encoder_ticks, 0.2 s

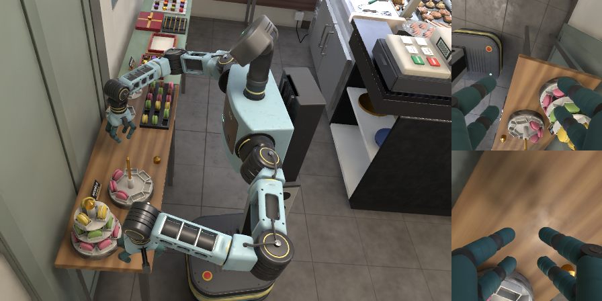R joints 60 46 -65 99 -110 95 19, 485 -209 103, 1 1 -100, -88 -48 -1, 24, tips 18 -20 131, 19 20 131, -19 20 131, -19 -20 131. L joints 108 86 -99 109 -75 93 30, 411 373 241, 2 -21 -98, 99 11 0, 63, tips 19 40 131, 19 -40 131, -19 -40 131, -19 40 131. Torso joints 691. Base. Camera 378 896 1203, -19 -66 -73, -98 16 11
2730,2576,1308,3179,798,3124,2263,24,18,-20,131,19,20,131,-19,20,131,-19,-20,131,3281,3030,925,3285,1190,3102,2391,63,19,40,131,19,-40,131,-19,-40,131,-19,40,131,691,0,0,2048

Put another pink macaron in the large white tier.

2667,2756,1352,3255,842,3079,2320,24,18,-19,131,19,20,131,-19,20,131,-19,-20,131,3281,3029,925,3285,1189,3102,2392,63,19,40,131,19,-40,131,-19,-40,131,-19,40,131,691,0,0,2048
